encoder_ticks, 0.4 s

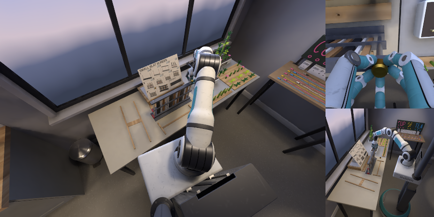R joints 35 61 60 0 59 102, 629 -404 254, 0 0 -100, -74 -67 0, 27, tips 0 -22 147, 21 -5 146, 17 14 145, -11 17 146, -21 0 146. Torso joints 862. Base. Camera 8 155 1015, 50 -22 -83, -41 -91 0
2451,2748,2728,2051,2714,3211,27,0,-22,147,21,-5,146,17,14,145,-11,17,146,-21,0,146,862,0,0,2048

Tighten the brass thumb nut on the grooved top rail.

2451,2748,2727,2051,2714,3214,45,0,-31,146,29,-8,146,20,25,146,-17,25,146,-32,-10,146,862,0,0,2048
